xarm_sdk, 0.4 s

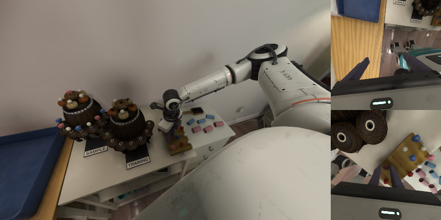R 385 -241 76, 0 0 -100, 35 -93 0, 30. L 208 309 512, 0 0 -100, 0 -100 0, 128. Base. Head -34 45. Camera 137 -45 598, 59 -39 -71, -56 -83 0
right.set_servo_cartesian([385.2, -241.2, 75.8, -179.8, 0.1, 20.8])
right.set_gripper_position(202)
left.set_servo_cartesian([207.5, 309.0, 511.5, 180.0, 0.0, -0.1])
left.set_gripper_position(850)
base.move(0.0, 0.0, 0.0)
head.move(-34.0, 45.1)

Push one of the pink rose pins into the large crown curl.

right.set_servo_cartesian([384.8, -241.7, 65.9, -179.9, 0.0, 20.7])
right.set_gripper_position(3)
left.set_servo_cartesian([207.6, 309.0, 511.5, 180.0, 0.0, -0.1])
